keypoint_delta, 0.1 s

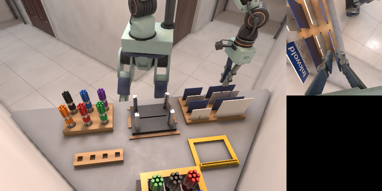R 363 499 557, 0 100 0, -12 0 99, 12. Base. Camera 625, 0 73 68, 100 0 0

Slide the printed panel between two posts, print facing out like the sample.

R500504500500500500500500500 B500500500
